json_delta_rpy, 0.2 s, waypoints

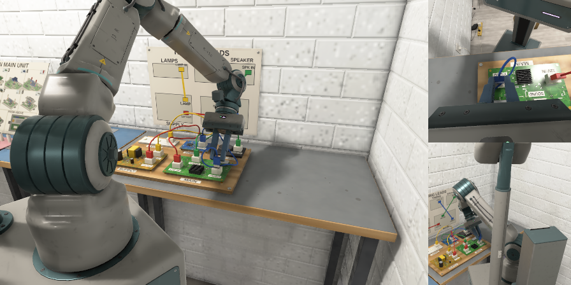R 433 98 868, -53 -34 -77, -53 85 0, 18. Base. Camera -8 -413 1204, 59 70 -40, 76 -64 -1

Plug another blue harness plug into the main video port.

{"arm": {"position": {"x": -0.1, "y": 0.1, "z": -7.1}, "rotation": {"roll": 0.0, "pitch": -0.1, "yaw": 0.0}, "grip": 0.00}, "base": {"forward": -0.1, "left": 0.0, "turn_left": 0.0}}
